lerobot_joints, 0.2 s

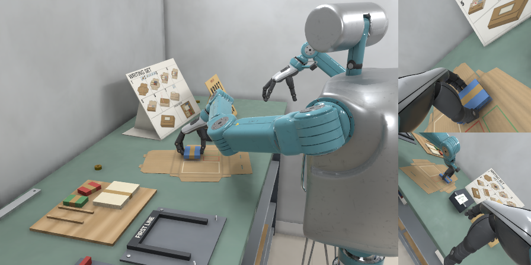R joints 41 64 0 108 85 -91 -12, 472 -389 161, 0 0 -100, 82 58 0, 96, tips 15 -12 123, 21 106 124, 4 106 125. L joints 79 -8 -67 54 21 -97 87, 628 -2 23, 0 0 -100, -82 -57 0, 53, tips 16 -12 125, 21 -81 126, 4 -81 125. Torso joints 255. Base. Camera -193 1021 583, 57 -74 -35, -79 -61 -1
{"right_j1.pos": 40.6, "right_j2.pos": 64.3, "right_j3.pos": -0.1, "right_j4.pos": 107.5, "right_j5.pos": 84.6, "right_j6.pos": -90.9, "right_j7.pos": -12.3, "right_grip.pos": 100, "right_thumb_x.pos": 15.1, "right_thumb_y.pos": -12.0, "right_thumb_z.pos": 123.1, "right_index_x.pos": 21.2, "right_index_y.pos": 105.6, "right_index_z.pos": 124.3, "right_middle_x.pos": 4.1, "right_middle_y.pos": 106.3, "right_middle_z.pos": 125.3, "left_j1.pos": 78.8, "left_j2.pos": -8.5, "left_j3.pos": -67.3, "left_j4.pos": 54.5, "left_j5.pos": 20.6, "left_j6.pos": -96.5, "left_j7.pos": 86.7, "left_grip.pos": 56, "left_thumb_x.pos": 15.6, "left_thumb_y.pos": -12.2, "left_thumb_z.pos": 124.5, "left_index_x.pos": 21.4, "left_index_y.pos": -80.6, "left_index_z.pos": 125.5, "left_middle_x.pos": 4.2, "left_middle_y.pos": -80.7, "left_middle_z.pos": 125.0, "t1.pos": 255.1, "forward.pos": 0.0, "left.pos": 0.0, "turn_left.pos": 0.0}

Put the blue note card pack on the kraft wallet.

{"right_j1.pos": 40.7, "right_j2.pos": 64.3, "right_j3.pos": -0.1, "right_j4.pos": 107.5, "right_j5.pos": 84.6, "right_j6.pos": -90.9, "right_j7.pos": -12.4, "right_grip.pos": 100, "right_thumb_x.pos": 15.0, "right_thumb_y.pos": -12.0, "right_thumb_z.pos": 123.1, "right_index_x.pos": 21.2, "right_index_y.pos": 105.6, "right_index_z.pos": 124.3, "right_middle_x.pos": 4.0, "right_middle_y.pos": 106.3, "right_middle_z.pos": 125.3, "left_j1.pos": 79.0, "left_j2.pos": -8.2, "left_j3.pos": -69.3, "left_j4.pos": 53.9, "left_j5.pos": 22.2, "left_j6.pos": -95.3, "left_j7.pos": 87.8, "left_grip.pos": 40, "left_thumb_x.pos": 16.1, "left_thumb_y.pos": -23.0, "left_thumb_z.pos": 123.6, "left_index_x.pos": 21.2, "left_index_y.pos": -73.9, "left_index_z.pos": 124.8, "left_middle_x.pos": 4.2, "left_middle_y.pos": -76.4, "left_middle_z.pos": 124.3, "t1.pos": 255.0, "forward.pos": 0.0, "left.pos": 0.1, "turn_left.pos": 0.0}
